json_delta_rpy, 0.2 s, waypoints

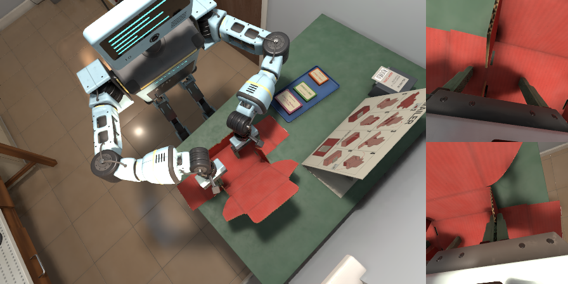R 612 -110 66, 29 3 -96, 4 -100 -2, 3. L 556 81 16, 21 0 -98, 0 -100 0, 101. Base. Camera 797 -93 966, -36 7 -93, 58 80 -16

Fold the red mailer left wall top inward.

{"right": {"position": {"x": -22.0, "y": 3.7, "z": -20.0}, "rotation": {"roll": 0.2, "pitch": -0.4, "yaw": 1.0}, "grip": 0.03}, "left": {"position": {"x": 1.7, "y": 2.0, "z": -12.9}, "rotation": {"roll": -0.4, "pitch": 0.7, "yaw": 0.9}}, "base": {"forward": -0.1, "left": 0.1, "turn_left": 0.0}}
